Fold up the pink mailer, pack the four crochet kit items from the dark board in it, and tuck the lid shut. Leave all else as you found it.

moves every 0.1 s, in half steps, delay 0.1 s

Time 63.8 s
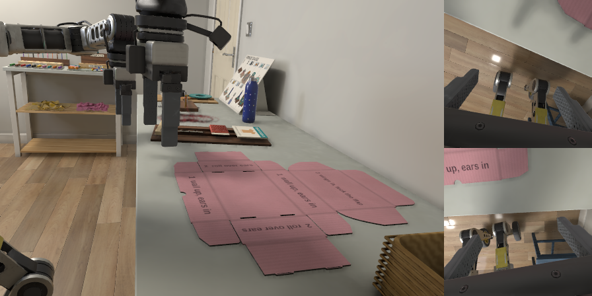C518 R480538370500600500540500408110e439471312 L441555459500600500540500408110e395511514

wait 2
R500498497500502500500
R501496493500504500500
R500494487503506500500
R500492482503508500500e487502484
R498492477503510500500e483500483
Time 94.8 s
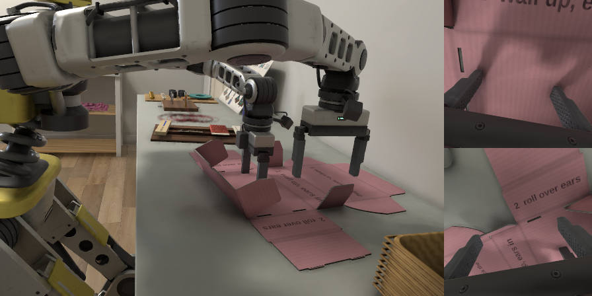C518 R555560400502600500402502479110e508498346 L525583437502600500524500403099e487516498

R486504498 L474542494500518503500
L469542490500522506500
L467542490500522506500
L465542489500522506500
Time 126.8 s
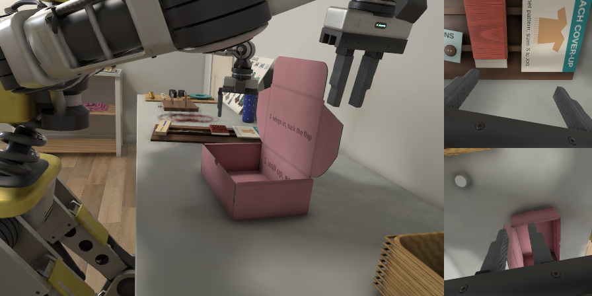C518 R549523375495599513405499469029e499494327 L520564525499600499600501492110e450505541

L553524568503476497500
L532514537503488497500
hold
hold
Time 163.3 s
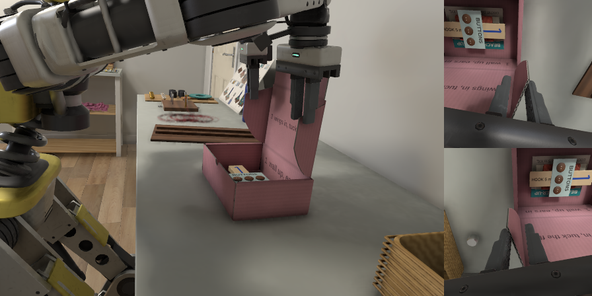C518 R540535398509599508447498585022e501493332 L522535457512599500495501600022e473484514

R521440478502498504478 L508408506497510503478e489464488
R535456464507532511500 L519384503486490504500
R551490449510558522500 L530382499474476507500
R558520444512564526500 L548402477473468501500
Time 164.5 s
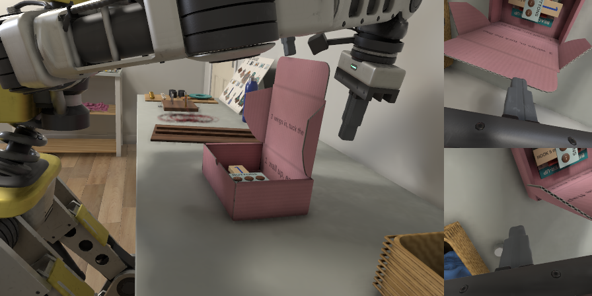C518 R555538384495598517488482598000e502497331 L540508443526595484471524593000e476475500

hold
hold
L497504500
L494510498500502500500
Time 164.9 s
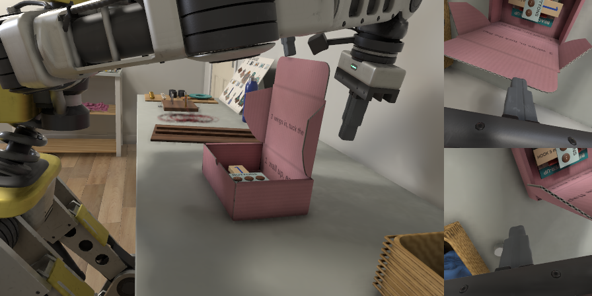C518 R555538384495598517487482598000e502497331 L539508443526595484472524593000e476475501

L490510497
L484512494500502500500
L477512493
L469516490
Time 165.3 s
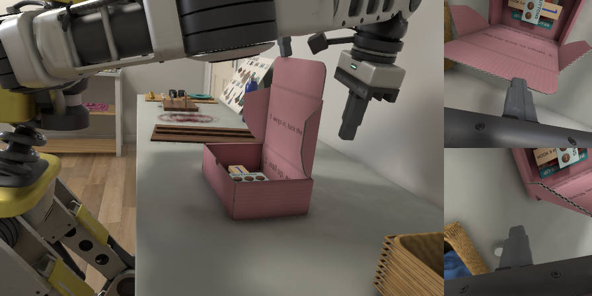C518 R555538384495598517487482598000e502497331 L537508442527595483473524593000e475475502

L465522489
L461528488
L462542489e491500516
L468554491
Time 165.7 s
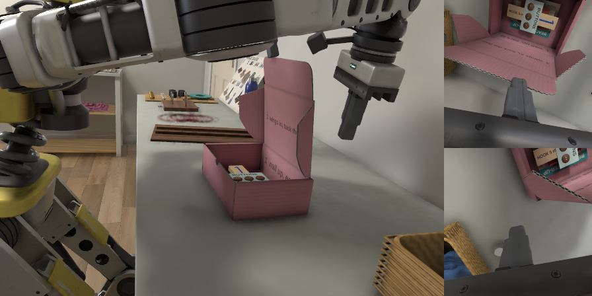C518 R555538384495598517487482598000e502497331 L529509440528594483473525593000e473474506

R503502500 L475572492
L484576494
L488570495
L494566498
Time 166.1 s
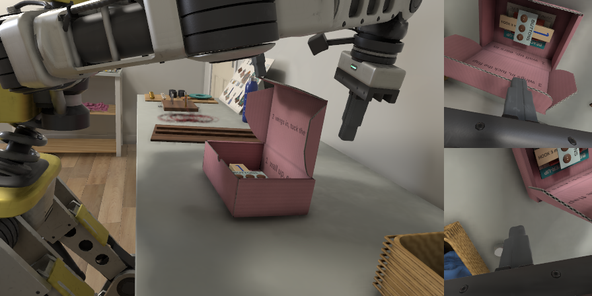C518 R555538384495598517487482598000e502497331 L524522438527595483473524593000e472476509

L506560502
L515550504
L519538505
L519528505
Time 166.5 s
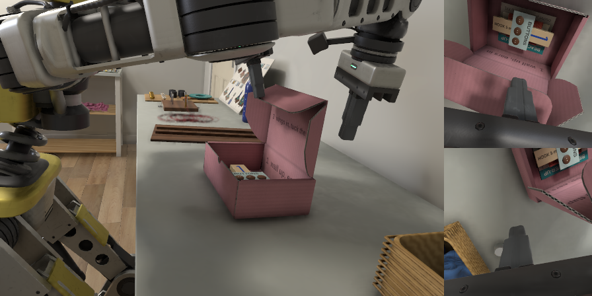C518 R555538384495598517487482598000e502497331 L525533438526595483473524593000e474481510

L515518504
L510512503
hold
hold
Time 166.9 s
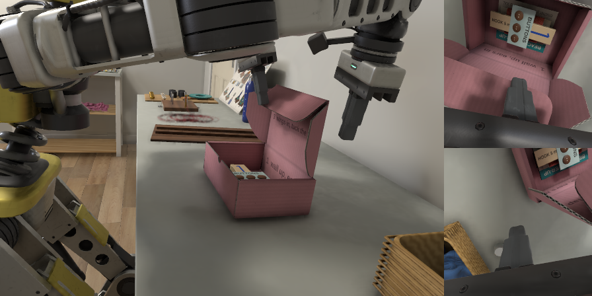C518 R555538384495598517487482598000e502497331 L527536439526595483473524593000e475483510

hold
L491476498
L483448496
L480416493
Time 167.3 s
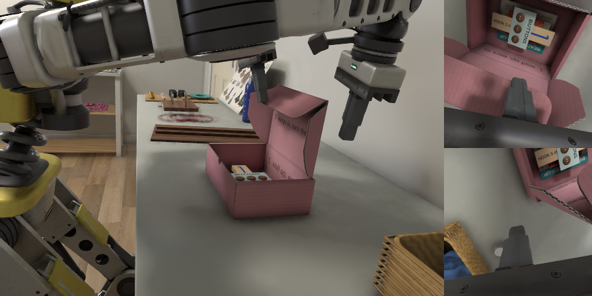C518 R555538384495598517487482598000e502497331 L526532439526595483473524593000e475482510

L483404504
L493428546498496512500
R500500503 L503466596495492522500
R500500521 L511498624492490528500
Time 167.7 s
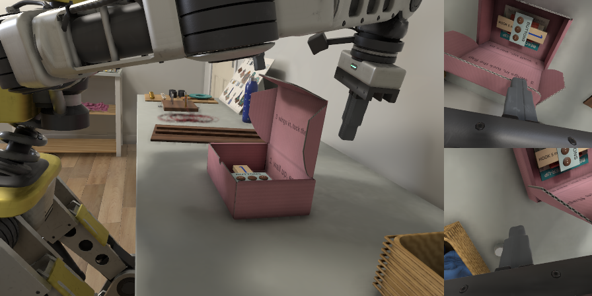C518 R555538384495598518487482598000e502497331 L523516445522596483470523592000e471476511

R497500537 L511520624495490527500e477528549
R498500527500502500500 L517558598499490520500
L524592567502490513500
L525598539505494507500
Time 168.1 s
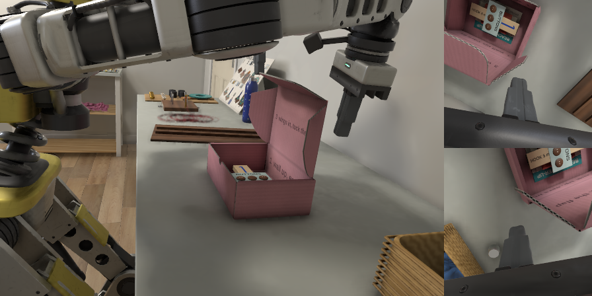C518 R555538389495598517488482598000e503497334 L527524468507598481459520589000e467483521

L520582522505496504500
R498500499 L509546511
L503516503
hold
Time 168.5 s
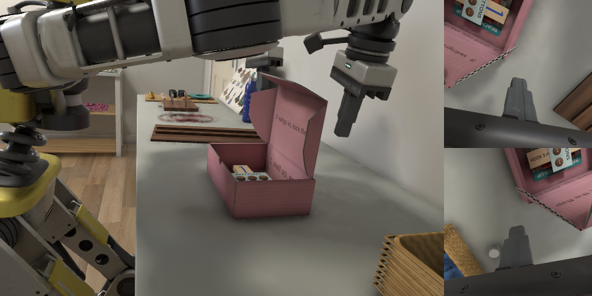C518 R555538389495598517488482598000e503497334 L530538473504598483456517588000e469490523

hold
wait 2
R486500522500504500500 L515500473500504500500
R474500546500508500500 L527500447500508500500
R475500555500506500500 L526500438
